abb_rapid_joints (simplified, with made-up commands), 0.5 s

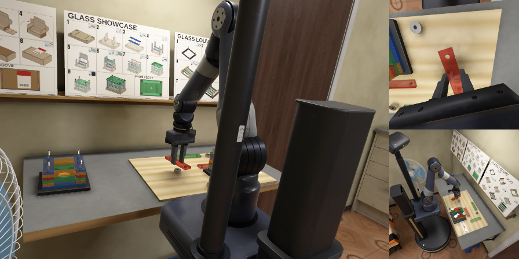R joints 1 25 114 0 41 -12, 387 -5 80, 1 0 -100, -20 98 -1, 29. Torso joints 527. Base. Camera -428 488 463, 80 -54 -26, -52 -84 14
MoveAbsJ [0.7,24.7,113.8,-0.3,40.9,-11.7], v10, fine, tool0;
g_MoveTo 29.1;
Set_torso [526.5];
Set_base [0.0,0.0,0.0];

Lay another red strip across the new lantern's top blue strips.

MoveAbsJ [-16.1,26.1,102.8,-0.1,50.6,-16.9], v300, fine, tool0;
g_MoveTo 19.4;
Set_base [0.1,0.0,0.0];
